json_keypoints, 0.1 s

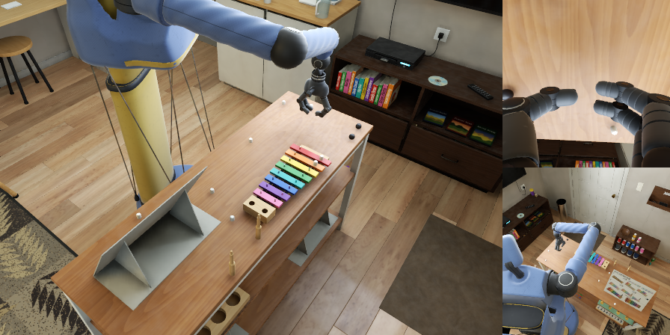R 722 -2 87, 0 -1 -100, -89 46 0, 23, tips 0 -23 159, 15 22 160, -15 22 160. Base. Camera 701 -1465 1131, -13 71 -70, 98 18 1
{"arm": {"points": [721.9, -0.7, 206.6, 740.7, -12.2, 86.7, 702.6, 7.3, 86.5], "thumb": [0.0, -23.5, 158.6], "index": [15.2, 21.9, 160.5], "middle": [-15.2, 21.7, 160.3]}, "base": [0.0, 0.0, 0.000]}

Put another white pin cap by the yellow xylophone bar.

{"arm": {"points": [718.6, 52.2, 204.0, 737.9, 40.9, 84.2, 699.6, 60.5, 83.9], "thumb": [0.0, -23.5, 158.5], "index": [15.2, 22.2, 160.4], "middle": [-15.2, 21.8, 160.2]}}
